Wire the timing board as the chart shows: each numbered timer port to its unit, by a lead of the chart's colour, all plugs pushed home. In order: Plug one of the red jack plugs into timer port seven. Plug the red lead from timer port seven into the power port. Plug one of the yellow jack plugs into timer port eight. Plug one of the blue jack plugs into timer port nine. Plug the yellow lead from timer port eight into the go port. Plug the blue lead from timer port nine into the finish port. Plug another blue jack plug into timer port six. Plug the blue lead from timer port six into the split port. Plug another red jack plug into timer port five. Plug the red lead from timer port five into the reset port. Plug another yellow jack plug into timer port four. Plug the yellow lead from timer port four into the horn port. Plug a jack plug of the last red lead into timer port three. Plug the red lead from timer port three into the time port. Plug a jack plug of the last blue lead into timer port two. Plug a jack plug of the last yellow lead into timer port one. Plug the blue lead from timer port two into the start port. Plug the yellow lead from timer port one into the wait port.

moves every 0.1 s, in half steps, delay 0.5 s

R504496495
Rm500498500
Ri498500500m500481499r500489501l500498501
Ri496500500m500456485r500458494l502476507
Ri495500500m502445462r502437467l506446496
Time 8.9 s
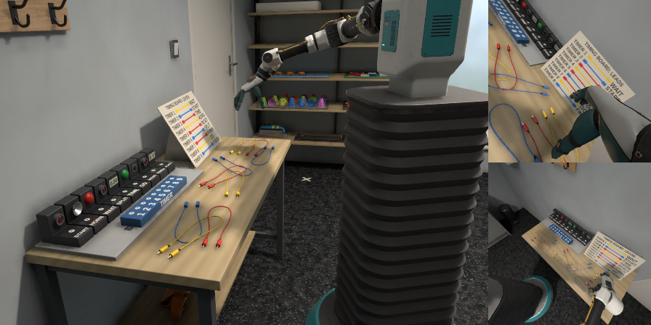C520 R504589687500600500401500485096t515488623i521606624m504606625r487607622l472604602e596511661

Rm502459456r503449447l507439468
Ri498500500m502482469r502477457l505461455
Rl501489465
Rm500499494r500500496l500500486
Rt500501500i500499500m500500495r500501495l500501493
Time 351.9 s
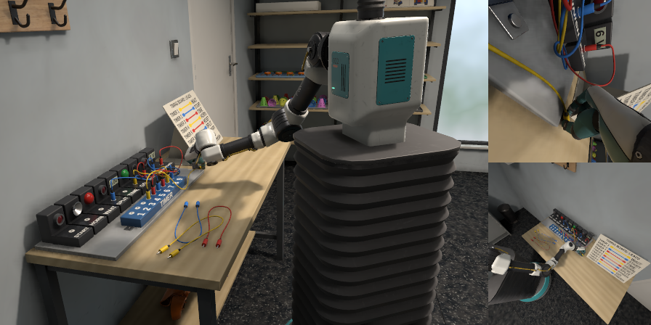C520 R450641636527577558409500542001t515536624i516559626m507544566r490541558l479540553e536585585

R517494482502538499500
R518494481502538499500
R518494484500538500500
R519496483500538500500
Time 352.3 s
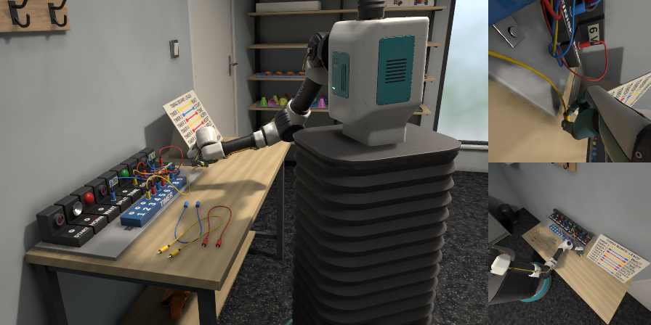C520 R454637631535577553417500556001t516535624i516559626m507544566r490542558l478541553e536586583

R519494485502538499500t500505499m500500501r500500501l501500501
R519494483500538497500
R519494483499538498500
R519494485500538500500
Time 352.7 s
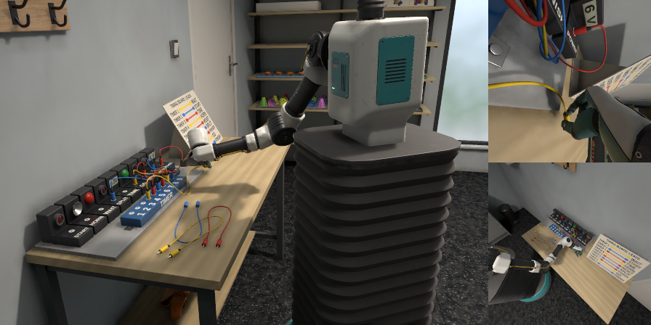C520 R459637627549577541436500577001t516535624i516559626m507544567r490541559l478540554e529586577

R519496485500536500500
R521498484500534500500
R521504484500528500500
R517514487500516500500
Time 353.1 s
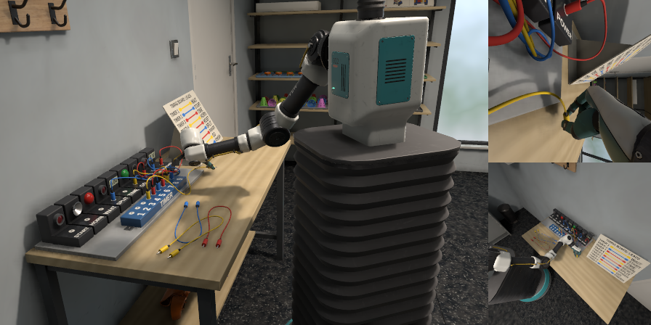C520 R462636624558577528457500590001t515535624i516559626m507543567r490541560l479540555e523585574

R515518486500508500500
R513516490
R508510494t500502499i500497499
Rt499500500i500499500
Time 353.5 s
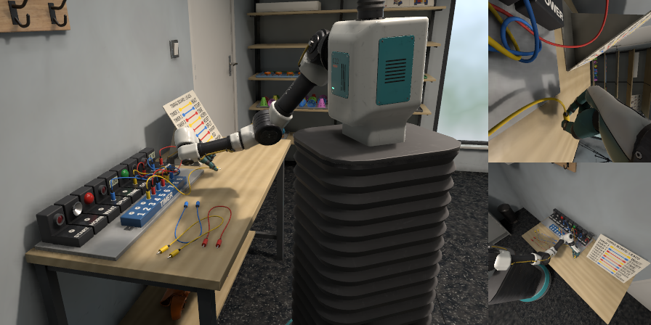C520 R467637620563577509485500599001t515535625i516559626m507543567r490541560l479540555e517582571

R502496499t500498500i500502500
Rt500496500i499504500
Rt500491500i499509500m500500502r500500501l500500501
Rt500493500i499509500r500500502l500500502
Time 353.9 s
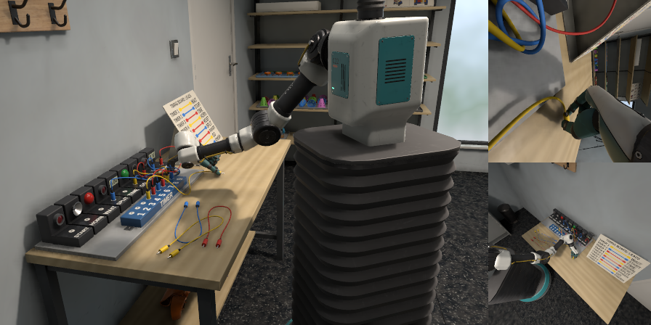C520 R469641618564577506491500600001t515535625i516559626m507543567r490541560l479540555e517583569

Rt500496500i500505500m499501503
Rm499500502r499500502l500500502
Ri500499500m500500502r499500502
Rm500500502l500500502
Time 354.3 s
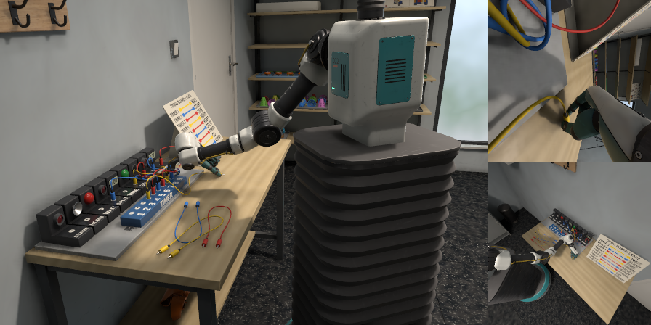C520 R469641617564577506491500600006t515532625i515561626m507544568r490541560l479540555e517583569

R502490499m500500502r500500502
R503478498m500500502l500499501
R503462498m500500502r500499501
R503450500r500499501
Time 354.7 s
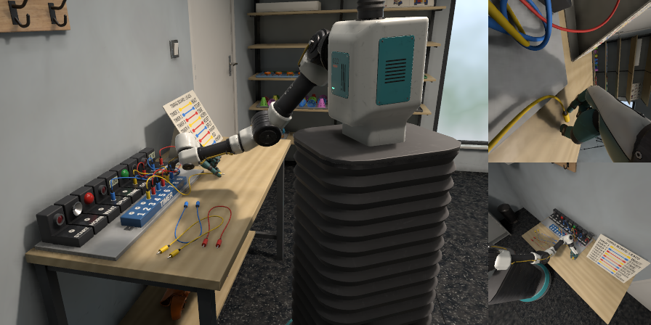C520 R469641617564577506491500600015t515526625i515568626m506544571r490541563l479540557e517583569

R503450500l501500501
R502458499
R502472499
R503484498
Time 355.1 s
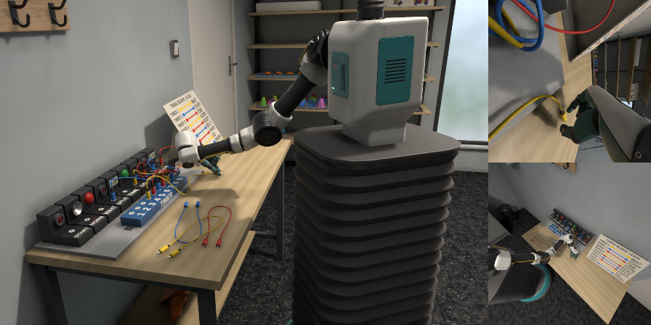C520 R469637617564577506491500600015t515526625i515568626m506543573r490541565l478540559e518584571

R503494498
hold
hold
hold
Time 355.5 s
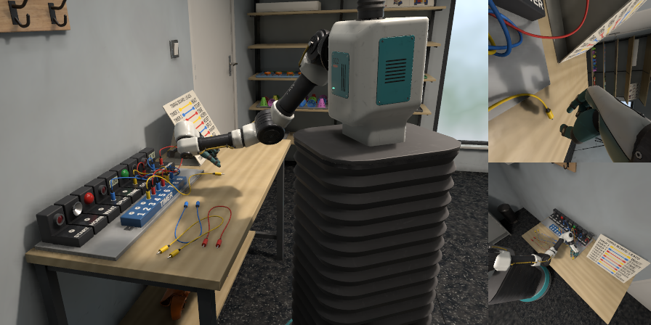C520 R469630618563577506491500600015t515526625i515568626m506543574r490540566l479539560e520583574

hold
Rt500496501i499505501
Rt500485502i499518502
Rt500472501i500529500
Rt501468498i501531497
Rt500476496
hold
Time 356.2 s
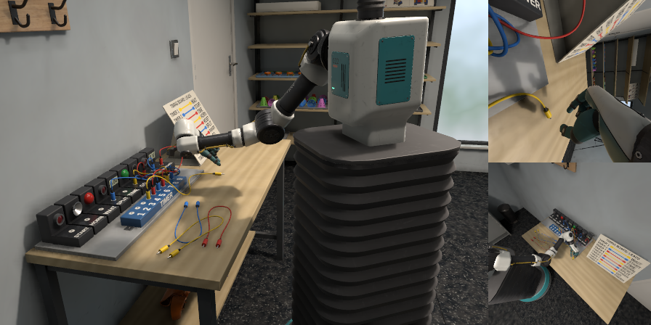C520 R469629617564577506491500600016t515525625i515569626m506544574r490540566l479539560e520583574

hold
hold
hold
hold
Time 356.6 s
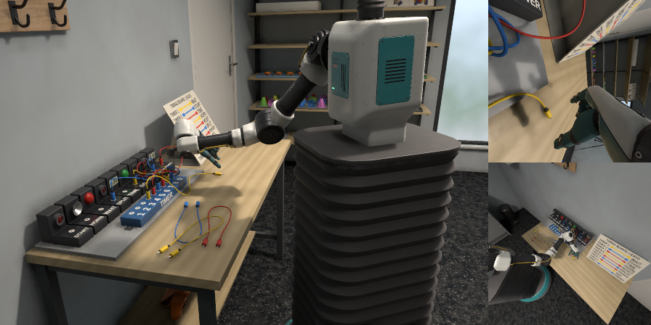C520 R469629617564577506491500600061t515496625i515600626m506544574r490540566l479539560e520583574

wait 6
R502494499497498500500
R500490500493494498500t500511502i499495501
R498488501489490496500t501516501i500488501
R498488501484486495500t500515499i500489501
R500490503477482493500t500510494i500493499
R501490502471480492500t500510487i500492490
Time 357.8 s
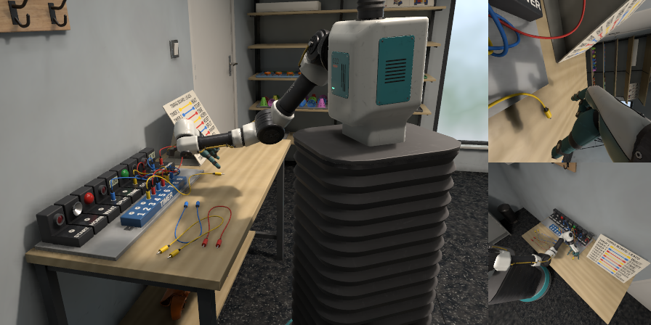C520 R469629617564577506491501600071t515488623i515603624m506544574r490540566l479539560e520583574

R504492499470480490500t501510485i500491486
R506492498470480488500t501511488i501490484
R509492495470480488500t501513494i501491490
R510492497470480488500t501509497i502490495
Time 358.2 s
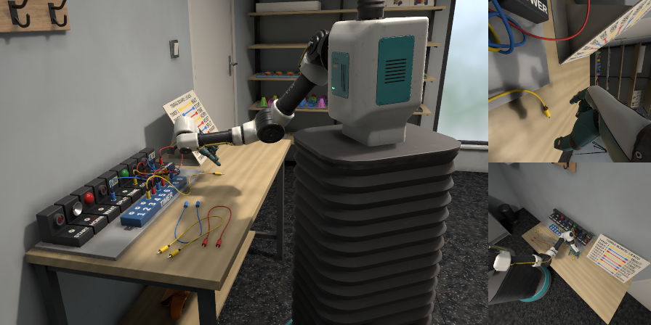C520 R469627618566575503482511598048t515504624i515591626m506544574r490540566l479539560e521582577

R512494496470480488500i501491499
R512492496471480489500t501504500i501495500
R511492494470478490500t500504500i500495500
R509492495470478490500t499496500i500498499l500500499
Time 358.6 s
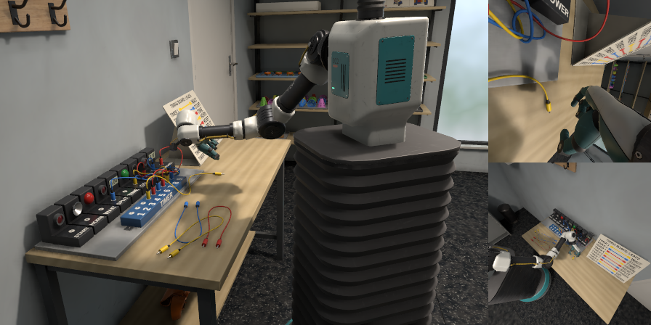C520 R470626618572569498470535589028t516517608i516578610m506544574r490540566l479539560e522580582

R511492494471478492500t500499500i500498500l500499500
R511492494470478493500t500501500i500499500
R509494495470478493500
R508492494471476495500t500501499i500498499
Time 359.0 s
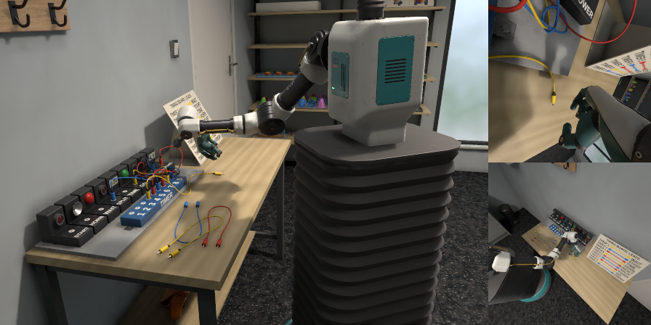C520 R472626617578562495462553576016t517525606i517569608m506544574r490540566l479539560e522578585

R507492492472476496500t500503499i501495499m500500498r500500498l500501498
R508492494472476496500t500501500i500499500m499500500r501500500l500501500
R506492495470476498500t500503499i500498499m500500499r500500499l500500499
R505492494470476500500t500500501i499502501m500500501r500500501l500500501
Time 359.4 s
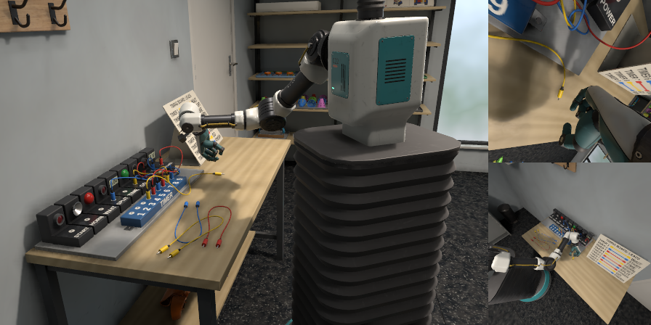C520 R474624616583555496455573551014t517526607i517566608m506544574r490540566l479539560e523575590

R505490494473476501500
R505490494471474502500m500500501
R504492492471474502500i500501500
R502490493472476504500
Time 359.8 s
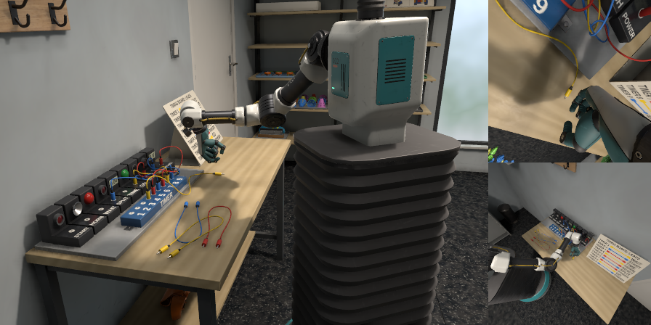C520 R475623615586552500451582529010t517528606i518563607m506544573r490540565l478539559e524573592

R501490492472476506500
R501490492472474506500
R501490492472474506500
R500490490473474508500
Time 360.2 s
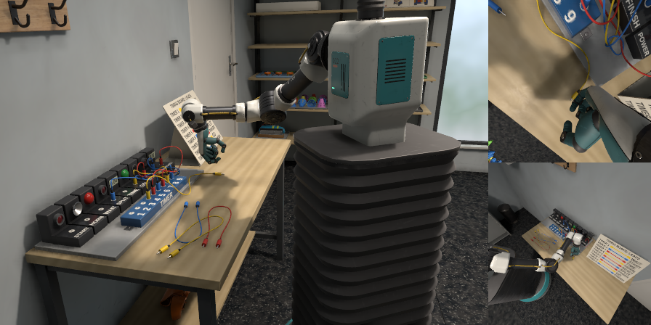C520 R476622614585552505448585497011t517529607i517565608m506543574r490540566l478539560e525570596

R498490491473476511500
R500490490473476511500
R500490490473474511500
R499490488474474512500
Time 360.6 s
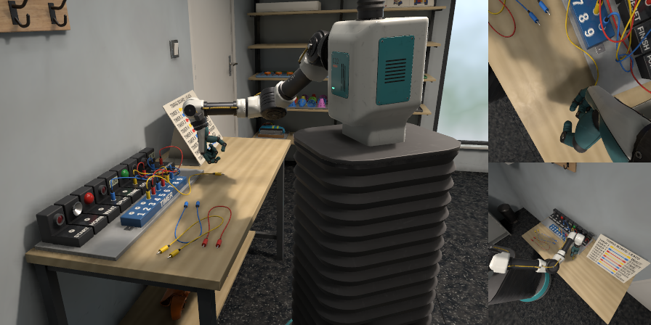C520 R476621613582557510448580469011t517529607i518566608m506543574r490540566l478539560e525567599

R497490490474476512500
R497490490474476512500
R496488488475476514500
R496488485475476517500
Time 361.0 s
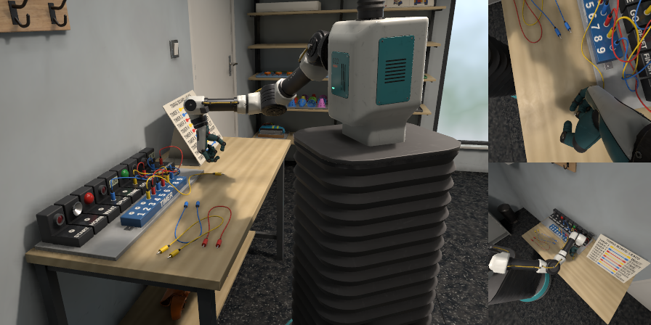C520 R475620611575565513451568445011t517529607i518566608m506543574r490540566l478539560e526564602

R496490485475476517500
R495490486475476517500
R495490486475476517500
R496490485476478518500
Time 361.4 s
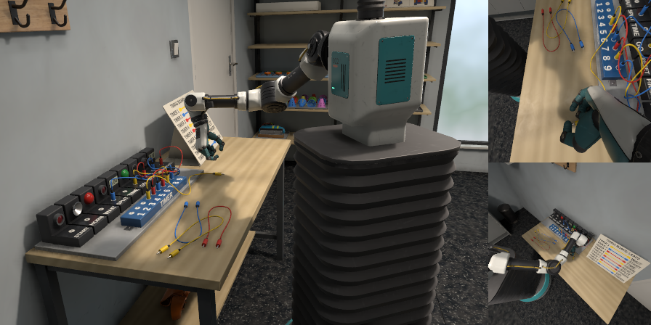C520 R473619609566574513459550424011t517529607i518566608m506543574r490540566l478539560e526562603

R495490484476478518500
R495490484477478520500
R493492485479480519500
R496492488482484516500
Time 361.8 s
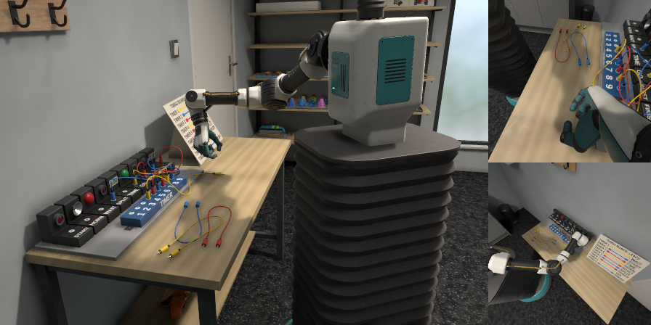C520 R471618607555583510467533411011t517529607i518566608m506543574r490540566l478539560e526560604

R499494488486490511500
R500494493492492506500
R501496494497496502500
hold
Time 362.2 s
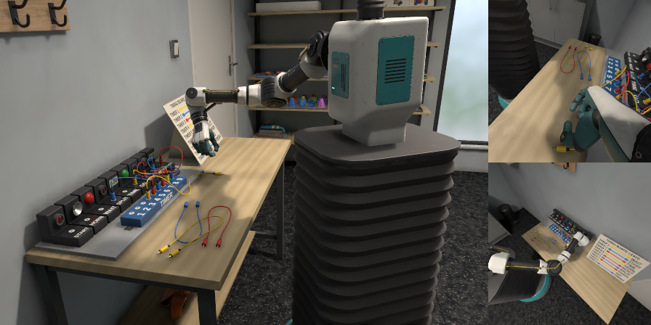C520 R469617603542591503481512403011t517529607i518566608m506543574r490540566l478539560e526559606

hold
hold
hold
hold
